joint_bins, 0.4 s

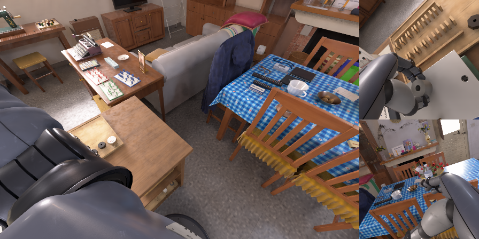R joints -10 46 64 126 82 -75 52, 407 -451 529, 61 63 -48, 78 -59 22, 96, tips 15 -12 123, 21 106 124, 4 106 125, -13 107 122, -28 104 102. L joints 4 110 -123 122 137 49 21, -59 553 149, -10 -15 -98, -20 -96 17, 25, tips 15 -28 124, 23 -68 125, 6 -67 125, -10 -43 56, -22 -41 51. Torso joints 861. Base. Head 35 51. Camera 113 45 747, 52 36 -78, 57 -82 0

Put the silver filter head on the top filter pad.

128 128 128 128 128 128 128 255 128 128 128 128 128 128 128 128 128 128 128 128 128 128 128 128 125 128 126 130 128 128 26 128 128 128 128 128 128 128 128 128 128 128 128 128 128 128 128 128 128 128 128 128
